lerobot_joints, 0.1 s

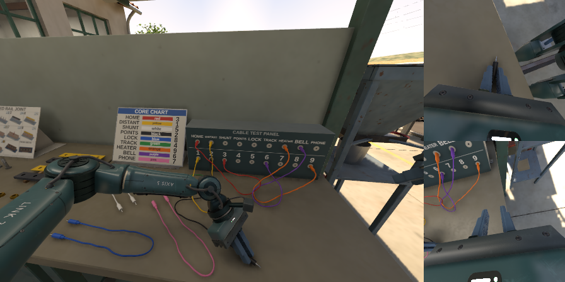R joints 140 89 -117 117 -96 79 29, 448 -415 234, 59 0 -81, 0 -100 0, 26. L joints 85 24 -102 99 -62 52 -61, 356 -55 19, -33 -55 -77, -85 52 0, 11. Torso joints 385. Base. Camera 121 11 465, 90 11 -43, 12 -99 0
{"right_j1.pos": 140.2, "right_j2.pos": 88.6, "right_j3.pos": -116.6, "right_j4.pos": 116.8, "right_j5.pos": -95.5, "right_j6.pos": 78.6, "right_j7.pos": 28.6, "right_grip.pos": 24, "left_j1.pos": 85.0, "left_j2.pos": 24.0, "left_j3.pos": -102.5, "left_j4.pos": 99.4, "left_j5.pos": -61.8, "left_j6.pos": 51.5, "left_j7.pos": -60.8, "left_grip.pos": 10, "t1.pos": 385.0, "forward.pos": 0.0, "left.pos": 0.0, "turn_left.pos": 0.0}

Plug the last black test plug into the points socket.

{"right_j1.pos": 140.2, "right_j2.pos": 88.6, "right_j3.pos": -116.6, "right_j4.pos": 116.9, "right_j5.pos": -95.5, "right_j6.pos": 78.7, "right_j7.pos": 28.6, "right_grip.pos": 24, "left_j1.pos": 88.9, "left_j2.pos": 26.4, "left_j3.pos": -100.6, "left_j4.pos": 101.1, "left_j5.pos": -60.3, "left_j6.pos": 51.8, "left_j7.pos": -54.8, "left_grip.pos": 0, "t1.pos": 385.1, "forward.pos": 0.1, "left.pos": 0.1, "turn_left.pos": 0.0}
